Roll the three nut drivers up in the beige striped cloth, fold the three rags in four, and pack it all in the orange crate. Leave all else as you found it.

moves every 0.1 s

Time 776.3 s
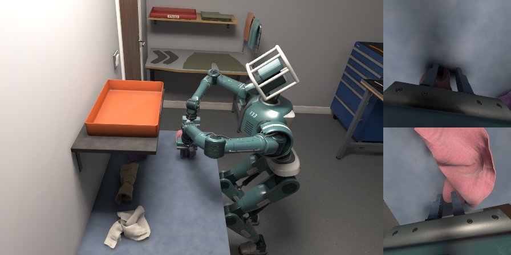C535 R516760598498600493400498499021e551687667 L512759546499600509400500499040e538682474

hold
hold
hold
R501503501500500500497
hold
R502503500501500499494
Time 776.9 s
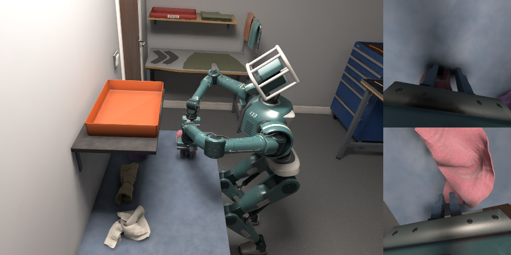C535 R516760598497600492400497499013e551687667 L512759546499600509400500499040e538682474

R501503500501500499494
hold
R500502501
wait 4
R500503500
hold
hold
hold
R500502501
hold
hold
hold
R501502500499500500495
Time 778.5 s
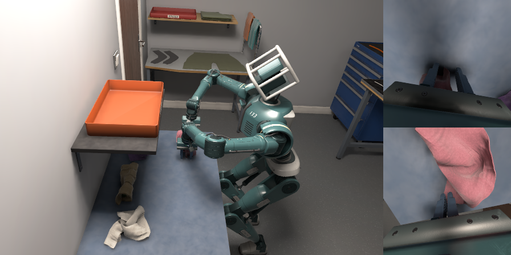C535 R516760598498600493400498499005e551687667 L512759546500600509400500499040e538682474

hold
R500503500
hold
hold
R500502501
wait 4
L499500500500500500460
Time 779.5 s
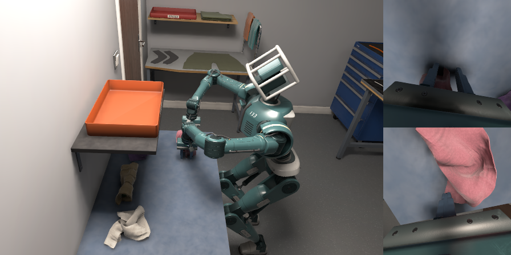C535 R516760598498600492400498499000e551687667 L512759546500600509400500499040e538682474

hold
hold
hold
hold
hold
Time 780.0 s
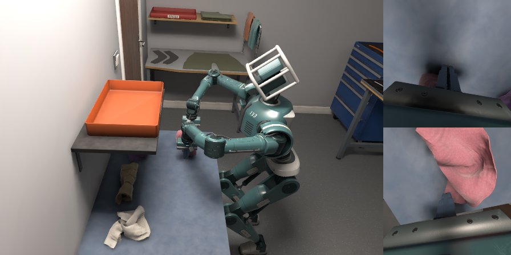C535 R516760598498600492400498499000e551687667 L511759546499600509400500499002e538682474

hold
hold
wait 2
R500498501503500498500
R499495502505501497514
R498495501
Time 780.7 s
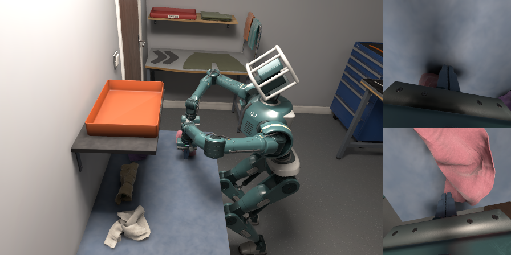C535 R516759599500600497400500499005e550687666 L511759546500600509400500499002e538682474

R498496501501500500528
R498497501
R498498501
R498499501
hold
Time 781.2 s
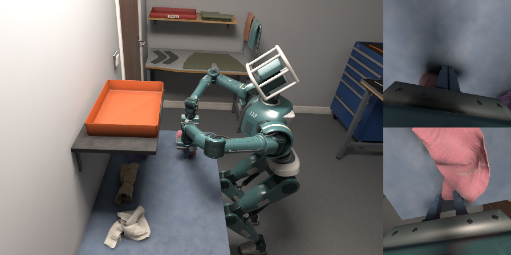C535 R515758600500600497400500499028e550686665 L511759546499600509400500499002e538682474

hold
hold
R498502500500500499500
R495504500
R494505500500500499500
R494505500500500499500
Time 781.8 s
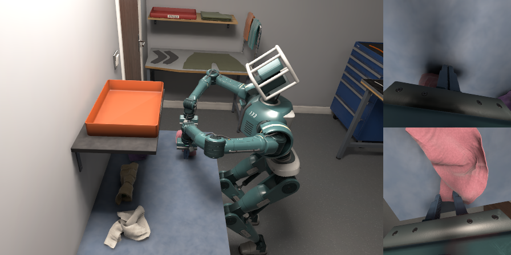C535 R513759600502600497400502499028e549687664 L511759546500600509400500499002e538682474

hold
hold
hold
R500501500
R500502500
R500504500
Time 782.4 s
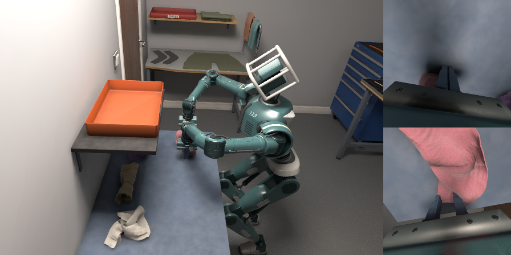C535 R512760600502600497400502499028e548687664 L511759546500600509400500499002e538682474

R500505500
hold
L500501501
hold
R501504500
hold
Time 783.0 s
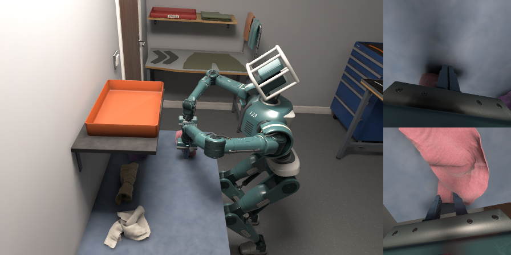C535 R512760599501600497400501499028e548687664 L512759546499600509400500499002e538682474

hold
R500504500499500499496
hold
hold
hold
R501504500500500499497
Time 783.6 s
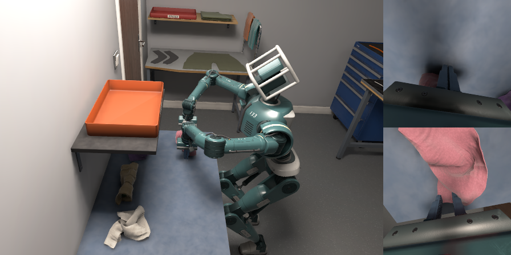C535 R512760599501600497400501499024e548687664 L512759546499600509400500499002e538682474

hold
hold
hold
R502504500500500499496
hold
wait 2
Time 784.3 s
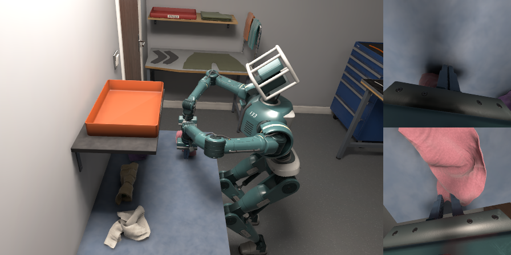C535 R512760599501600497400501500018e548687664 L512759546499600509400500499002e538682474

R501504500500499499497
hold
R501504500500500499500
hold
R501504500500500499497
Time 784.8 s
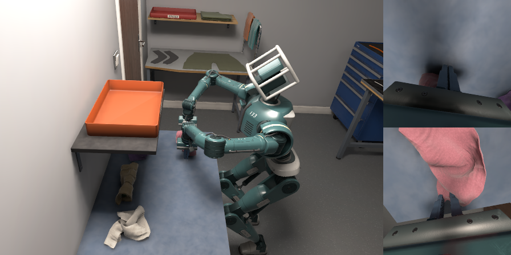C535 R512760599501600497400501499013e548687664 L512759546499600509400500499002e538682474

hold
hold
hold
R501504500500500499494
R501505500500500499494
R502504501
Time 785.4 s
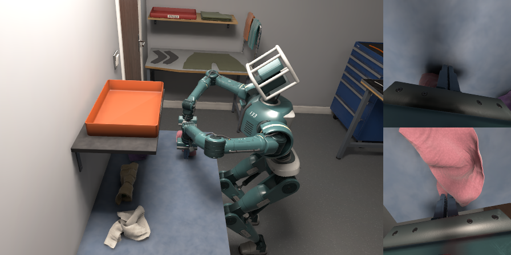C535 R512760599502600497400502499004e548687664 L512759546499600509400500499002e538682474

R502504501500500499495
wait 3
R501505501
hold
hold
R501504501
hold
hold
R501488500 L500484499
R501472500499500500500 L500468499
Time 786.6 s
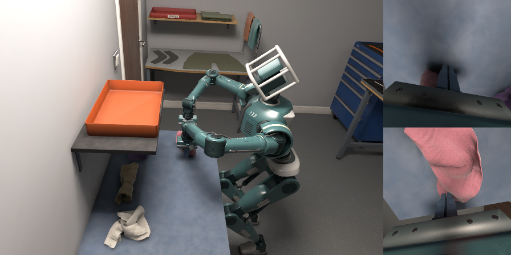C535 R512756599502600497400502499002e548687664 L511754546499600509400499499002e538681474

R501463499 L501462499e505479498
R501462499499500500500 L502462499e506478498
R501463499 L501463499
R502463499499500500500 L501463498
R502463498 L502463498
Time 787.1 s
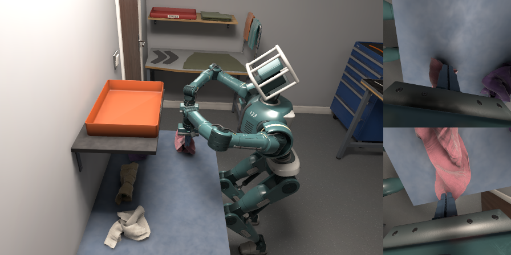C535 R513735599502600495400502499002e551679666 L512733545499600509400499499002e542670472

R502464498 L503463498
R502463497499500500500e503482497 L502463497500499499500
R502463497 L502463497
R502463498 L503463497500500500500
R502464498 L503464497
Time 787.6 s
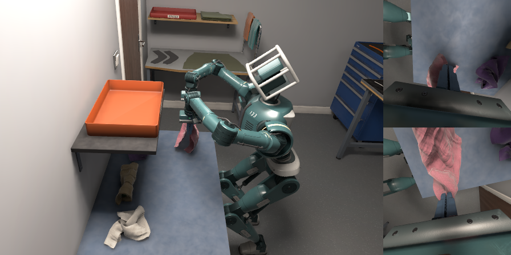C535 R514715597502600494400501499002e553670664 L514712543500600509400500499002e545662470

R503463497499500501500 L503463497
R503464497 L503463497e508484502
R503464498499500500500 L503463497e509483503
R502463497 L503463497e508485503
R503463497 L504464497e507486504
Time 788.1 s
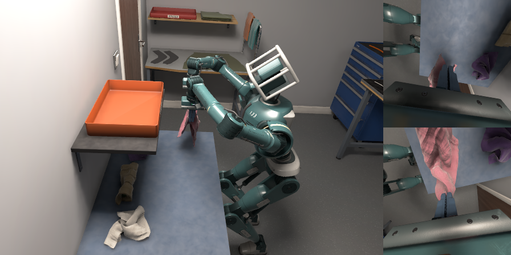C535 R515694596501600492400501499002e554662661 L516691541500600509400500499002e550653471

R503466497499500500500 L504467497
R502480498 L502479498
hold
hold
L500501500
